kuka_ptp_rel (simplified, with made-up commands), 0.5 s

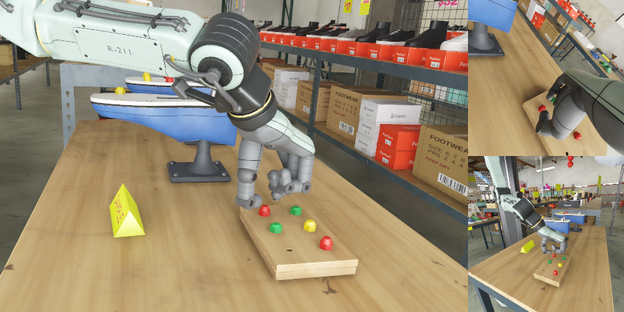R joints -39 27 59 34 -69 -67, 472 469 38, 0 0 -100, -15 99 0, 16, tips 22 31 129, 23 81 130, 8 52 89, -14 49 80. Torso joints 721. Base. Camera 932 64 297, -77 56 -29, 57 82 6

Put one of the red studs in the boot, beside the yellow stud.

PTP_REL {A1 0.01, A2 0.67, A3 -3.78, A4 0.74, A5 2.57, A6 -1.91}
GRIP(16.3)
